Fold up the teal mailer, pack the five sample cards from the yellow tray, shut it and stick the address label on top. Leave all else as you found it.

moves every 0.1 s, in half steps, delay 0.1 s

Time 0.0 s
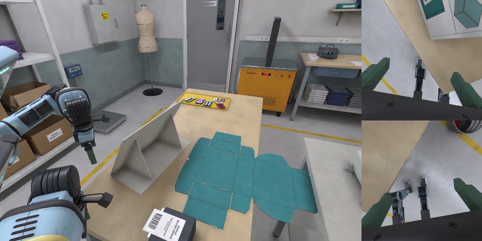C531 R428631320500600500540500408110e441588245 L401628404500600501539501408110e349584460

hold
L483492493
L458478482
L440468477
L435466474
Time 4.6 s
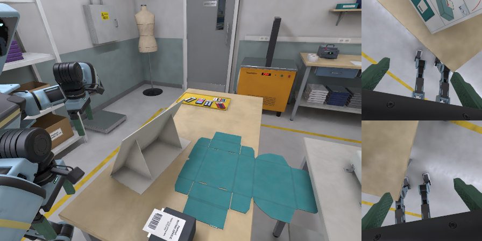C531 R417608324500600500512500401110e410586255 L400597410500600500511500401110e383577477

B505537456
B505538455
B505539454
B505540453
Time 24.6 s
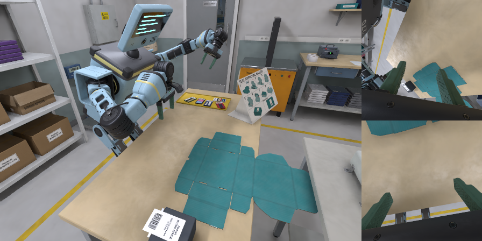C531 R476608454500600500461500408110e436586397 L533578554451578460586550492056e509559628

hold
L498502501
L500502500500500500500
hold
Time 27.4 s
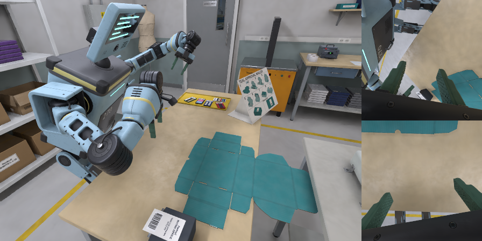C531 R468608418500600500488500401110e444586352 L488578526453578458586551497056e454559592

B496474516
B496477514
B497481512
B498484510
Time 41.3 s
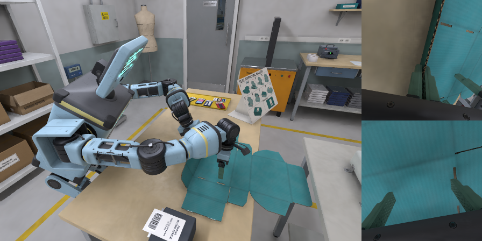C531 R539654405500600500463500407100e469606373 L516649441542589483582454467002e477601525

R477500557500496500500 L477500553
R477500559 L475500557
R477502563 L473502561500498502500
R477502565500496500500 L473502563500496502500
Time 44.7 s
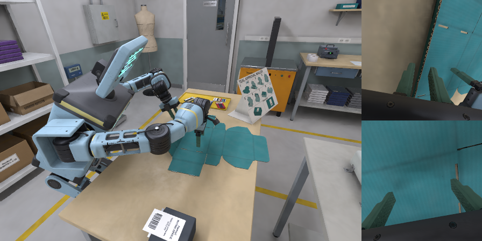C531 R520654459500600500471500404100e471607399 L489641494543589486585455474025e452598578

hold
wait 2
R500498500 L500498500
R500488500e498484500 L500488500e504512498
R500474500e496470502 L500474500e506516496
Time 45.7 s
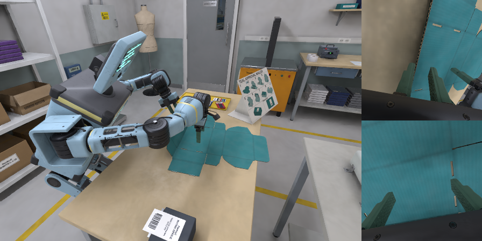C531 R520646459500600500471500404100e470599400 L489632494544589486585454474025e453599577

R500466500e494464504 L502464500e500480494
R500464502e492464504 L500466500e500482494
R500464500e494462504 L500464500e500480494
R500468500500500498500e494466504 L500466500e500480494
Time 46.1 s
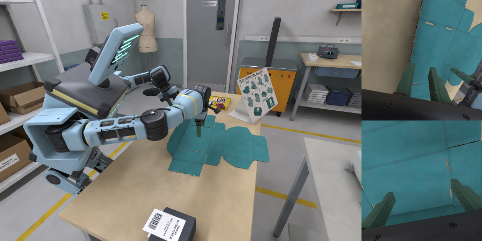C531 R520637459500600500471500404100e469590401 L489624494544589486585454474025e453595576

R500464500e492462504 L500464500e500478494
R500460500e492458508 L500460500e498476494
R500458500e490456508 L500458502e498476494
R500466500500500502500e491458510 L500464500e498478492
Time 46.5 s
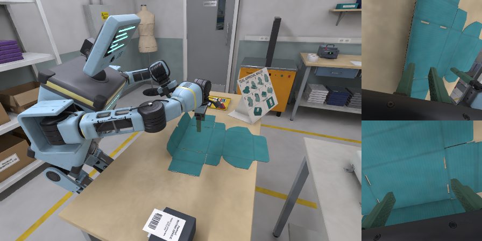C531 R520629459501600500471500404100e467582402 L489616494544589486585454474025e452591574

R500478500e491468510 L500478500e496486494
R500494500e494486506 Le498502494
hold
L500502500
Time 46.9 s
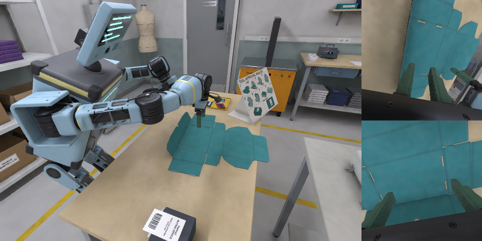C531 R520624459500600500471500404100e466575404 L489610494544589486585454474025e451588573

L502498500500500500500
hold
hold
B501502499
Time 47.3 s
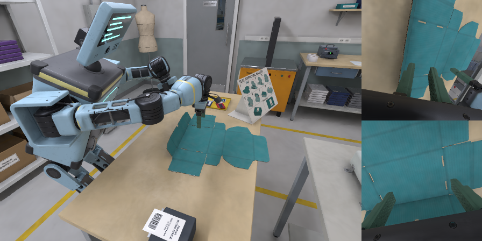C531 R520625459500600500471500404100e466575404 L489611494543589486585454474025e451589573

B502507496
B502512493
B503516491
B505520489
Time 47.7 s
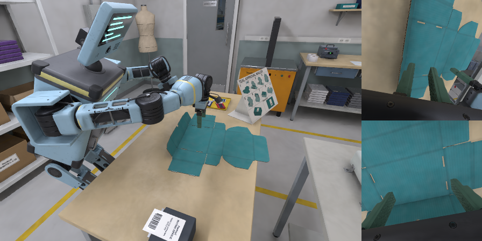C531 R521624459500600500470500405100e466575405 L490611495543589486585454473025e453589575

B506524486
B507528484
L500500502 B508531482
R500500502 B509534481
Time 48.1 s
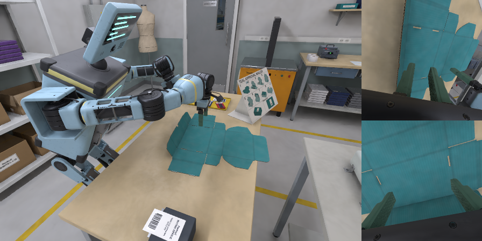C531 R524624463500600500466500406100e467575412 L495611500543589484584454470025e461589581

B509535479
B509536479
B509537478
B509537478
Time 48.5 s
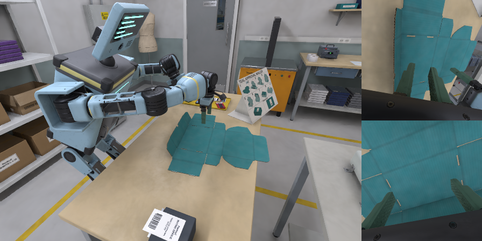C531 R529624469500600500460500408100e469575421 L502611508542589482582454465025e473589590

B509536479
B509535480
B508533481
B507530482
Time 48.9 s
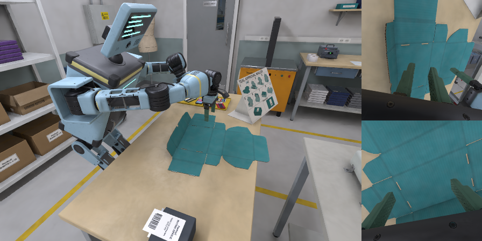C531 R534624475500600500455500411100e471575430 L510611515540589479579454459025e487589599

B507527484
B506524487
B505520489
B504515491
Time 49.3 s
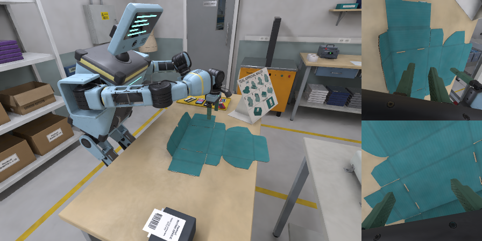C531 R538624478500600500450500413100e473575437 L516611520539589477577454456025e497589605

B502511493
B501506497
hold
hold
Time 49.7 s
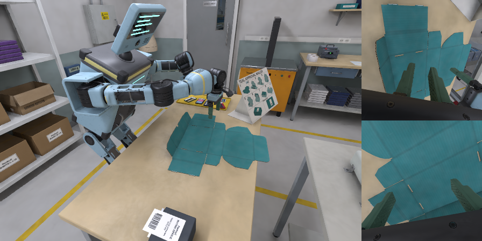C531 R540625480500600500449500414100e474575440 L519611522539589476576454454025e502589608

hold
hold
hold
R466506483501496504483 L507512481507518502513
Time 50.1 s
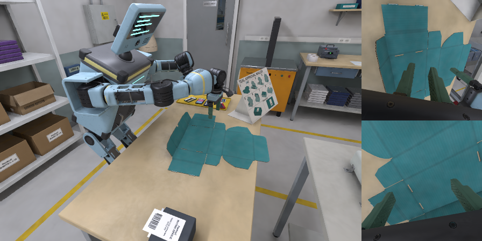C531 R540624480500600500449500414100e474575440 L519611522539589476576454454025e502589608

R431512465504494507500 L511526461512536505500
R411514450505492511471 L514532450517544507517
R398516447506490513500 L517534445519550507500
R389516446507490515481 L519538444519556507512
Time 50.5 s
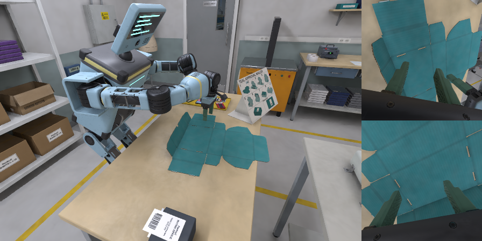C531 R528626474496600502452500412069e471577424 L521615515531592476566461435051e504590602

R387518445507490515500 L518540442519556507500
R386518443507490515481 L518540442521556506512
R386516443505488515500 L518540442521558506500
R386516443505488517481 L520538444521558508513
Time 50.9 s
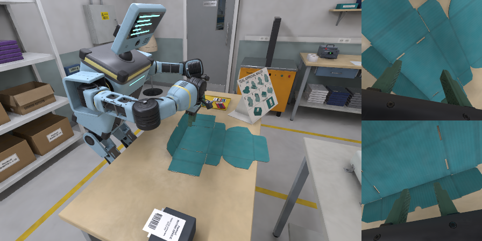C531 R505630462487599505459500409035e460582402 L525624503516597481534476409075e508592588

R386516443507490517500 L520538444521556508500
R386516441507490515481 L520538444519556507512
R386516443507488515500e419508433 L520540444519558507500
R404514452504490513500 L517532453516548505500
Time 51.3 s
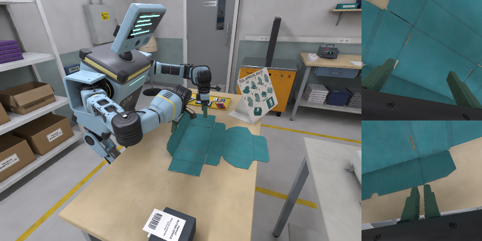C531 R480634450476597508467500406002e445586385 L529633491503600492493493400100e511591569

R446508475 L509516476509526501500
R483502493501498504500 L503504495502508499500
hold
hold
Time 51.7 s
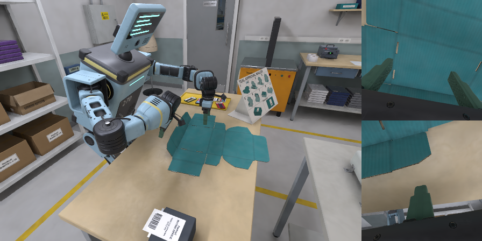C531 R468636443471595509471500404000e435587378 L531637484500600500471500404100e510590558

L500500500
hold
R502500499 L500500500
hold
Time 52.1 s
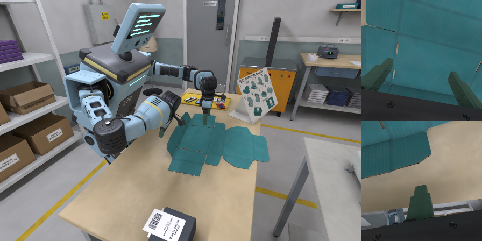C531 R468635443470595509471500404000e435587378 L531637484500600500471500404100e510590558

hold
hold
R500522500 L500544500
R502544499 L501588502
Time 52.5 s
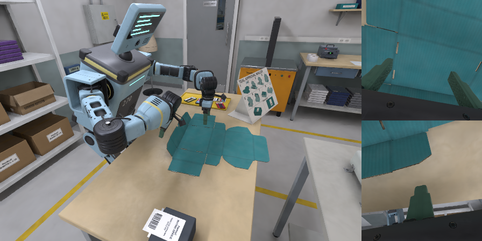C531 R468636443470595509471500404000e435587378 L531638484500600500471500404100e510590558

R504552499 L501608502
R504548499 L502600499
R500540500 L500578500
R500526500 L500548500
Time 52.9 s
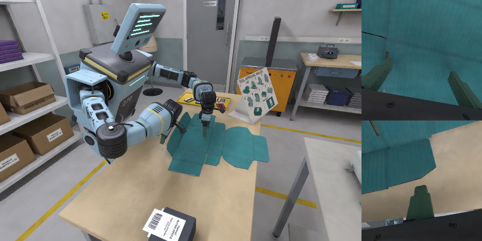C531 R468647443470595509471500404000e435592379 L531660485500600500471500404100e508600558

R501514502 L500524500
L500524500
R504502499 L500524500
hold
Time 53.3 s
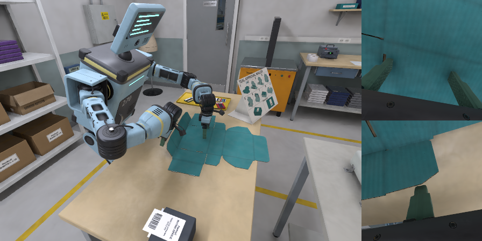C531 R468649443470595509471500404000e435594379 L531661485501600501471501404100e507602557

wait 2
R506500498
hold
R506500500
R504500501
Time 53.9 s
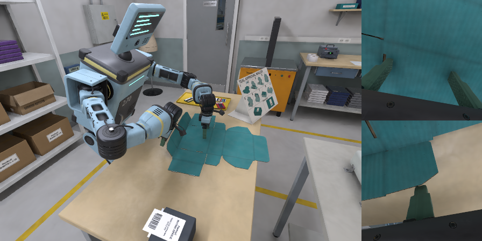C531 R468649443470595509471500404000e435594379 L531661485501600501471501404100e507602557

hold
hold
R527500479496500487500
R553502463491500471500
R569502466490500466500e494484494
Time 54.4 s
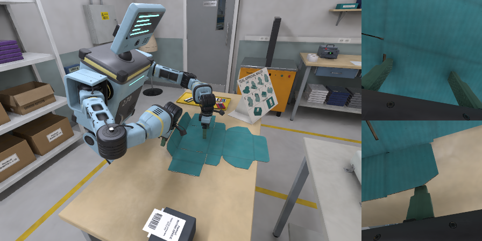C531 R471649442474596508471500404000e435593379 L531661485501600501471501404100e507602557

R574504484490500466500e507488502
R575502506492500475500
R571504528495500485500
R561506548
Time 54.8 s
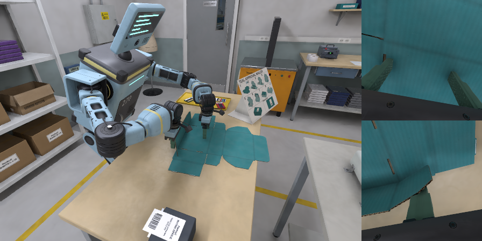C531 R485649438497600500471500404000e436591379 L531661485501600501471501404099e507602557

R545506564
R524508572
R509506577
R487504575
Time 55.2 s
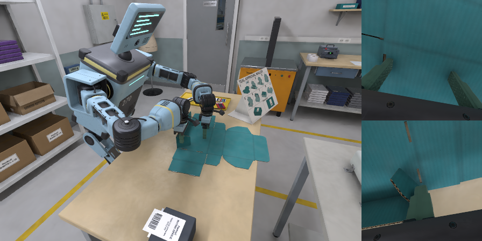C531 R495649449500600499471499404000e448592389 L531661485501600501471501404099e507602557

R474504564
R480502537
R496502507
R519502465
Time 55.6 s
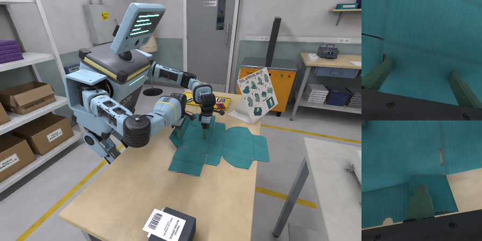C531 R491649462500600499471499404000e453594395 L531661485501600501471501404100e507602557

R532502427
R518500409
R500500404
R502498403e445484450
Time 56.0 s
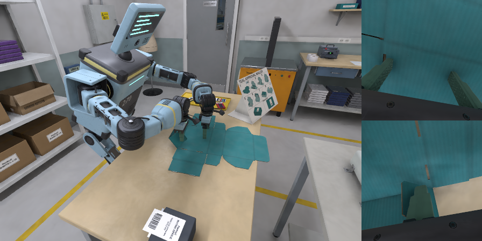C531 R494649450500600500471500404000e447593389 L531661485501600501471501404100e507602557

R520496406499500498500e455482461
R548498418498500494500e478488482
R573502432498500492500
R588506444497500490500
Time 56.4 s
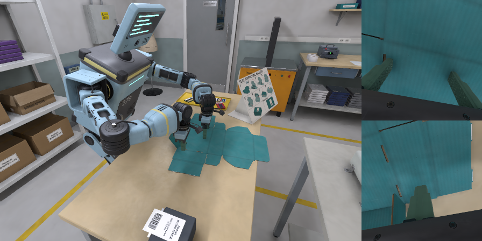C531 R498648430502600500471500404000e438590381 L531661485501600501471501404100e507602557

R591508449497500489500
R594510451495500489500
R590514454495500489500
R571538464497500490500
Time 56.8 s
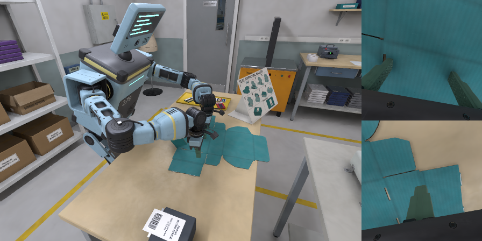C531 R516649418509600497471500404000e443591385 L531661485501600501471501404100e507602557

R545562476498500494500
R524558489
R510536499
hold
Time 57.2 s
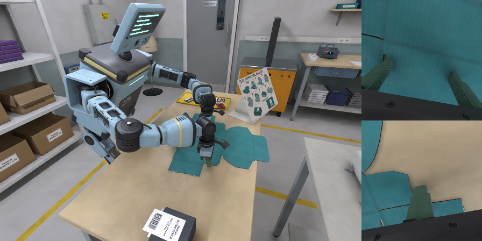C531 R527659412513599496471500404000e448595389 L531661485501600501471501404100e507602557

R502506501
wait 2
R502504501
R503502503
R505502509
R507502515
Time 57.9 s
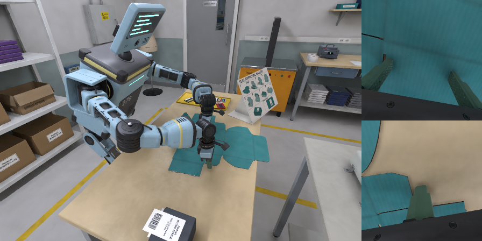C531 R527660412513599496471500404000e448595390 L531661485501600501471501404100e507602557

R507502515
R508500512
R508486512
R507470515
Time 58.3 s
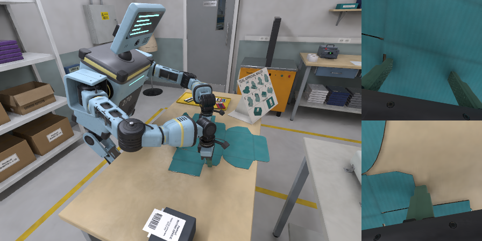C531 R527660415513599495471499404000e449596391 L531661485501600501471501404100e507602557

R508462519
R509464522
R510466526
R511470530
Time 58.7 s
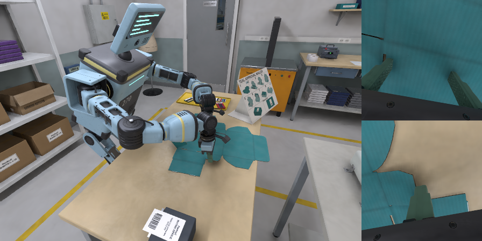C531 R528653416513599495471499404000e450592391 L532661485501600501471501404100e507602558

R512472534
R513476536
R514484538
R515490542501498498500
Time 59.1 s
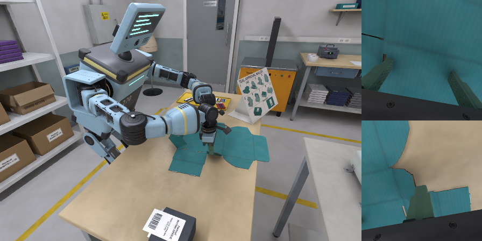C531 R530645422513599495471499404000e452589393 L532661485501600501471501404100e507602557

R517494549500500492500
R519498557498500488500
R518510559499500490500
R517522557
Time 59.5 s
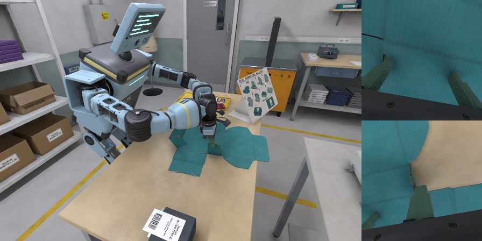C531 R533643432518598494472500404000e456589397 L532661485501600501471501404100e507602557

R518534553500500500500
R518542547
R513552536
R510554526
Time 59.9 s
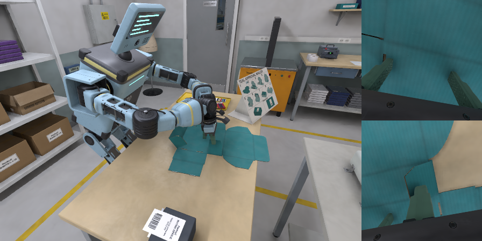C531 R536649444520598494472500404000e461592405 L532661485501600501471501404100e507602557

R507536515
R503508503
R498474494
R493446492
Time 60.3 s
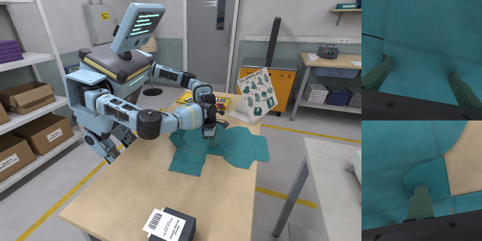C531 R537656447520598494471500404000e462595408 L532661485501600501471501404100e507602557

R489434499
R484440509501500502510 L500518500
R479460513502500506500 L500482500
R476480509503500510520 L498442501499500502497
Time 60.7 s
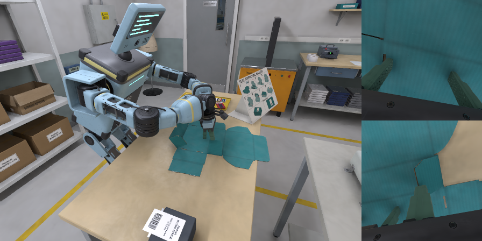C531 R534643448520598494472500404000e461589405 L532661485501600501471501404100e507602557

R473488506503500510500 L495408506
R469490507503500510510 L486406515499500502482
R470494511501500510500 L468430539500500506500
R471498515501500510510 L449456559503500511478
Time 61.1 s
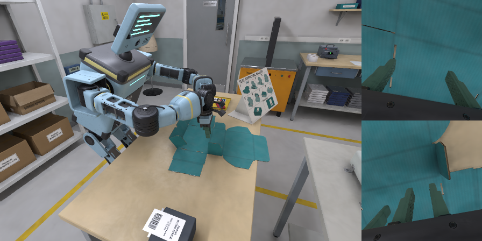C531 R528640449514599496471500404030e461587403 L530645486499600500472500404082e509594560

R472500517503500510500 L441474572505500515500
R470502518502500508510 L435480576505500515475
R470506519502500508500e499498498 L432486577505500515500e497488574
R469508522502500508510 L432488577505500517474e495482573
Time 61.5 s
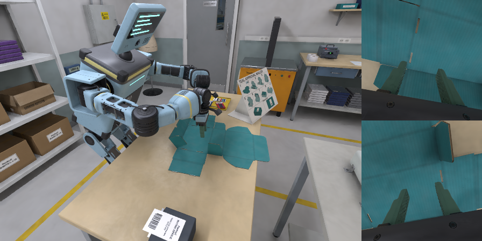C531 R522639453507600498472500404050e460588403 L518638500490600503472500404046e510593575

R471508521502500506500 L431494575507500517500
R472508523502500506510 L428500574508500519474
R472510523502500506500 L426506573506500519500
R473514523502500506500 L431510569506500519500
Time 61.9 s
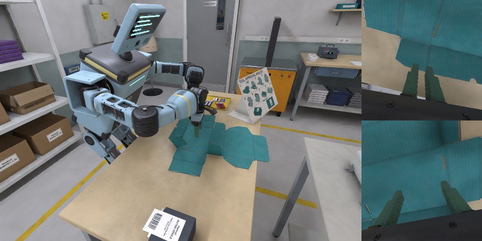C531 R516641458503600499472500404070e460588403 L503636517479598506472500404006e508592590

R481538514 L457524543
R493564504 L485540513502500506500
R500578500 L498548501
R500574500 L502544499
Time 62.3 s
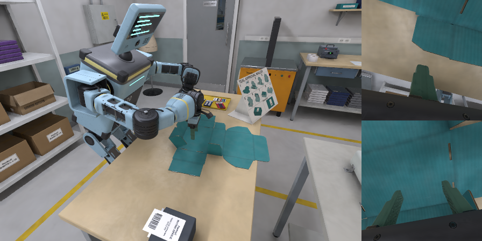C531 R512649461500600500472500404070e460592404 L494641526471595508472500404000e505596598

R500552500 L500534500
R500530500 L500524500
R500520500 L500518500
R500524500 L500516500
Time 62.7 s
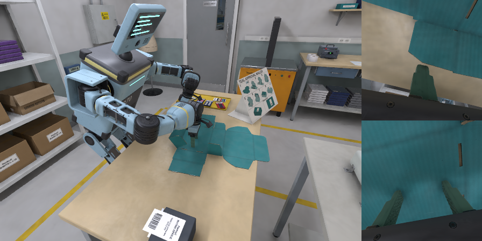C531 R512660461500600499472500404070e460598405 L494648526470595509472500404000e504599598

hold
L502506499
L504502499
hold
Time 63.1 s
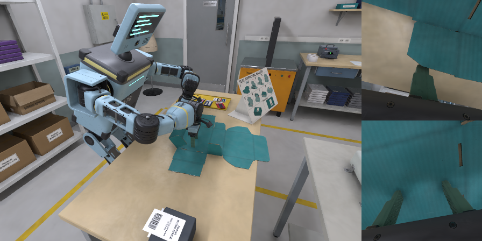C531 R512660461501600499472499404070e460598405 L493651526470595509472500404000e503600598

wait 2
R500526500 L504500499
L506500498
hold
L504502499
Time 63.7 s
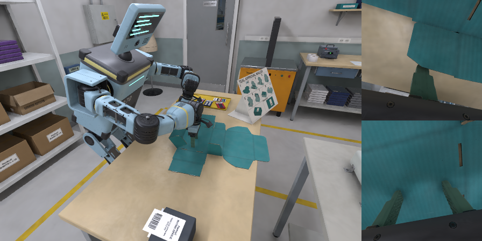C531 R512660461500600499472499404070e460598405 L494650526470595509472500404000e503600598

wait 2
L512502505498500492500
L524502509495500485500
L544500506493500477500e497482518
L561502494491500471500
